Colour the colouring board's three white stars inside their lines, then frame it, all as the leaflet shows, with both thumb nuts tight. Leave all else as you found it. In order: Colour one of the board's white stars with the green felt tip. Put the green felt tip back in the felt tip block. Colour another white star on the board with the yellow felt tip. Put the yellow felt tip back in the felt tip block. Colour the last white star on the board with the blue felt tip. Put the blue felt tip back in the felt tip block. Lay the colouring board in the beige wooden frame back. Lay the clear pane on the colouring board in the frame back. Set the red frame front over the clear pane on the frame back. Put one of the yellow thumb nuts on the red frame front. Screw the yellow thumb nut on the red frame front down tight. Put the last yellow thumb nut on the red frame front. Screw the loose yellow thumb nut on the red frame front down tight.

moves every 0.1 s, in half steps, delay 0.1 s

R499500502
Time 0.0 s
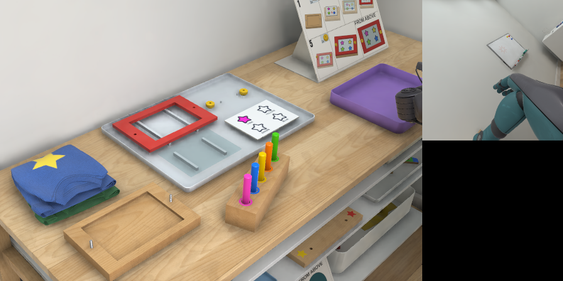C534 R680667584545498589588484455093t515490622i521603619m504605623r487605619l472601598e643667531

hold
Ri501500500r500493502l500498501
Ri502500500m501500500r500464501l501481507
Rm502500500r501442485l504457503
Rm502500500r503440464l509440482
Ri501500500r504463462l509453467
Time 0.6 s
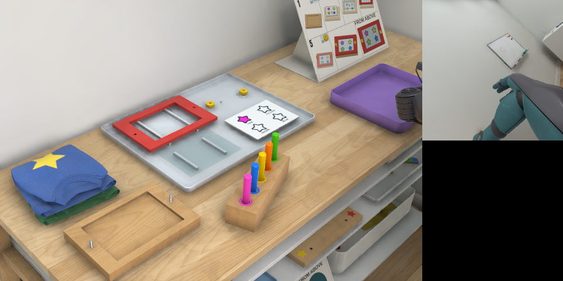C534 R680667584545498589588484455093t515490622i523603619m505605623r487569620l473581605e643667531

Rr503485473l507476471
Rr501496488l502494488
Rr500499494l502498494
R493498505498496499500t500504500i500497501m500496500
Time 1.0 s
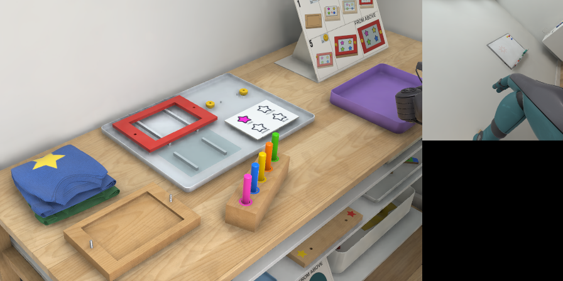C534 R680667584545498589588484455093t515490622i524603619m506605623r491532581l481533574e643667531

R482494513496490498500t500507500i500494502m500493500
R467488521495482497500t500510500i500491503m500490500l501500499
R455482526495474497500t500511500i500492502m500489500
R445478528494468495500t500511500i500491502m500489500
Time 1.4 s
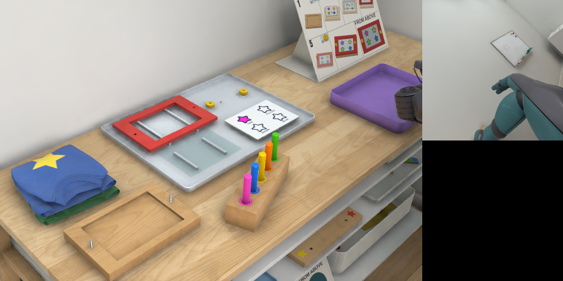C534 R676666586539499592591482462086t515497622i524597621m506598623r491532578l482532571e642665530

R438476528491466491500t500511500i500491501m500489500
R430478531491464491500t500510500i500490501m500489500
R422482533491464491500t500507500i500489500m500489500
R420482532492464489500t500506500i500489500m500493500
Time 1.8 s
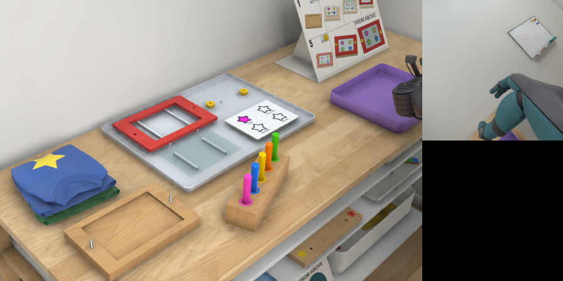C534 R662661592516504599596476486060t515510622i524586623m506584623r491532578l482532571e639661526

R417482529492464489500t500505500i500495500m500495500
R415484523493464487500t500506500i500497500m500496500
R413484520493464487500t500499500i500497500
R413486515492466485500t501512497i499489499m500490498r500499496l501500498
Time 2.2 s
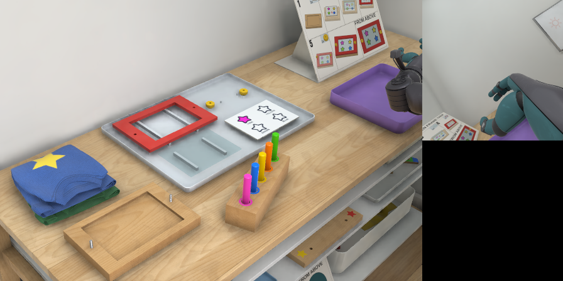C534 R643657599491509599594468512044t515518622i524577623m506576623r491532578l482532571e635658525

R413486511492466485500t500498500i500499500m500499500r500499500l501500500
R411486505495464484500t500501500i500502500m500502500
R411488501495464484500t499498501r500500501
R412490497493466483500
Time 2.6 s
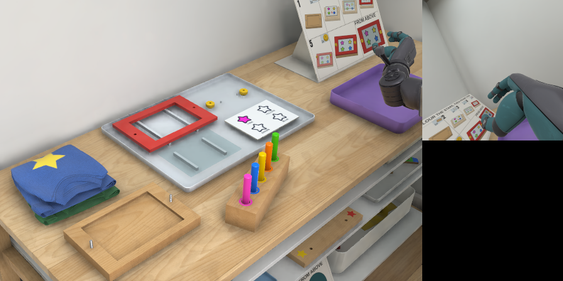C534 R624654601468517593584459536037t515520622i524573623m506572623r491531578l482532570e631654524

R413490493496466482500
R414492487496466482500
R416492483496468482500
R418494480497468480500
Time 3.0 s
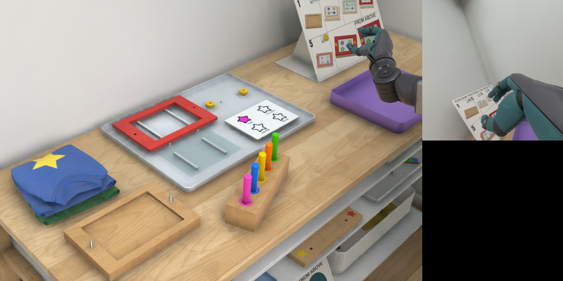C534 R604653598449526582566451556039t515521622i524574623m506574623r491531578l482532570e627651522

R418496475497466480500
R423496471498466478500
R426498468498468478500
R428500465499468481500
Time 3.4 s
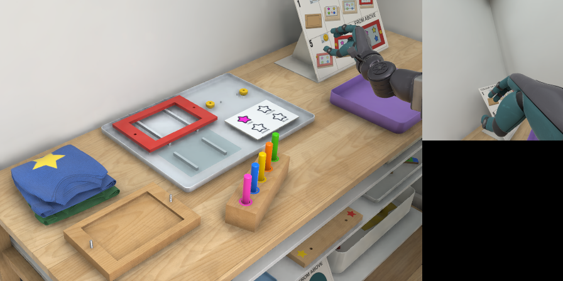C534 R586652592436536568543444571039t515521622i524574623m506574623r491531578l482532570e623647521

R429500463500468479500
R433502460500470478500
R435504457500470478500
R439504452500468479500
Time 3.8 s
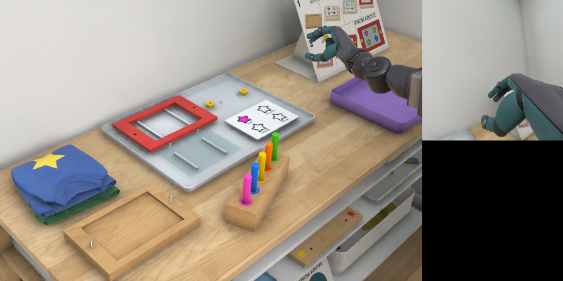C534 R571653583429547552517439578039t515521622i524574623m506574623r491531578l482532570e620644518

R442504451500468478500
R447506450500470478500
R449508446500470478500
R454508446500470478500
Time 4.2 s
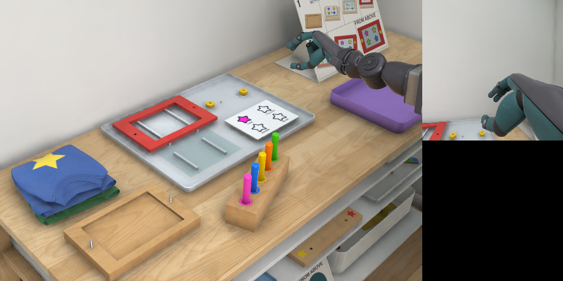C534 R559654572428559537489438578039t515521622i524574623m506574623r491531578l482532570e616641516

R456508445503470477500
R462508444503470477500
R466510444501470476500
R469512443501470476500
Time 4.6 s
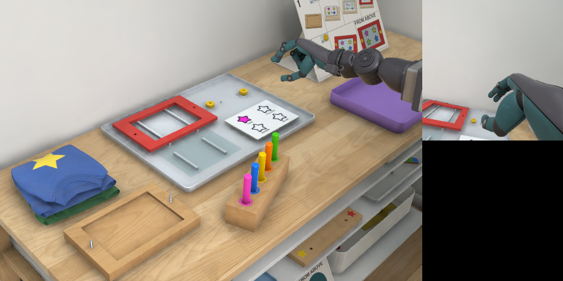C534 R550657559433571523462441571039t515521622i524574623m506574623r491531578l482532570e613637513

R473512443503470477500
R480514444503470477500
R484514444503472477500
R488514446503472477500
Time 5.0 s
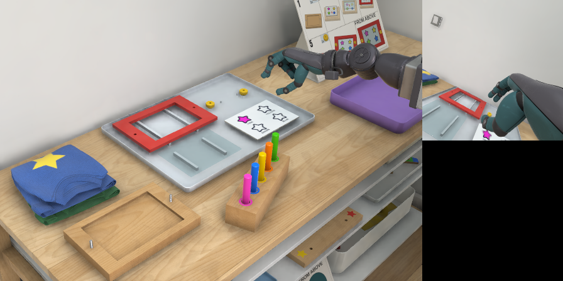C534 R544660546443582511438449559039t515521622i524574623m506574623r491531578l482532570e610633511

R488514449503472477500
R487514452503470477500
R486512459503472477500
R486510463503472477500
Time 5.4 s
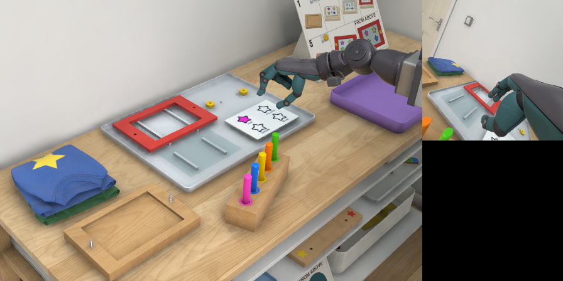C534 R542664534457590504419460542039t515521622i524574623m506574623r491531578l482532570e606630508

R487512464503472477500
R491510466503472477500
R494508468504472475500
R498506470504474475500
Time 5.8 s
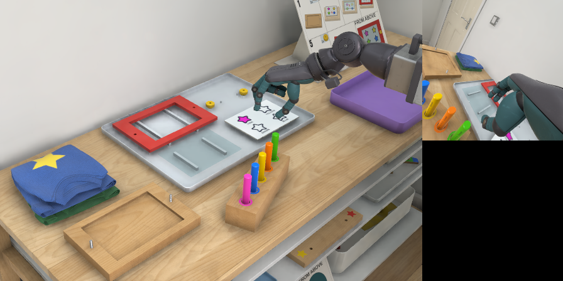C534 R540667525473596500406474523039t515521622i524574623m506574623r491531578l482532570e600626508

R499504472503476477500
R500502475501476480500
R502502479500478482500
R503500486501484485500
